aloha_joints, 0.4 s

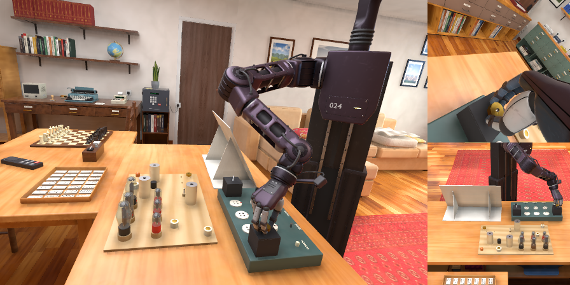R joints 82 31 -123 107 33 -74 124, 498 -127 909, 0 0 -100, 91 -41 0, 16, tips 13 24 104, 20 51 105, 6 54 105, -9 35 47, -18 35 43. Torso joints 784. Base. Camera 1006 -31 1259, -85 -44 -28, -48 87 8
[1.429, 0.536, -2.153, 1.860, 0.570, -1.295, 2.163, 0.19, 0.013, 0.024, 0.104, 0.020, 0.051, 0.105, 0.006, 0.054, 0.105, -0.009, 0.035, 0.047, -0.018, 0.035, 0.043, 0.784, 0.000, 0.000, 0.000]

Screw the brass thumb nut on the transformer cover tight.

[1.435, 0.458, -2.150, 1.804, 0.713, -1.414, 2.343, 0.28, 0.012, 0.020, 0.104, 0.020, 0.055, 0.106, 0.005, 0.058, 0.106, -0.009, 0.035, 0.047, -0.018, 0.034, 0.043, 0.783, 0.000, 0.000, 0.000]
